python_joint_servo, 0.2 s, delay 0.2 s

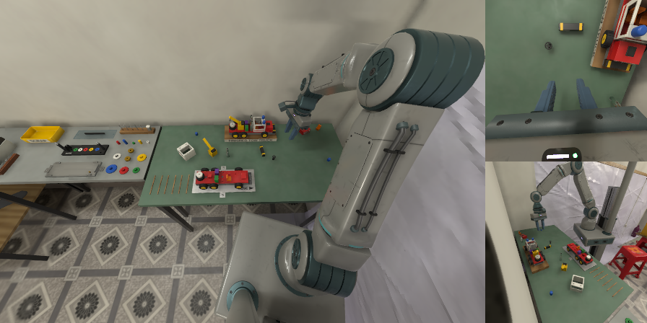R joints -1 28 11 103 3 52 -114, 535 123 124, -7 11 -99, 84 54 0, 34. Torso joints 457. Base. Camera -9 187 674, 52 14 -84, 28 -96 1
arm.servo_j([-0.025, 0.488, 0.190, 1.806, 0.060, 0.902, -1.985])
arm.gripper.move(0.034)
torso.move(0.457)
base.move(0.000, 0.000, 0.000)

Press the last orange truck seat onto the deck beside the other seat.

arm.servo_j([0.040, 0.661, 0.052, 1.526, 0.197, 0.971, -1.723])
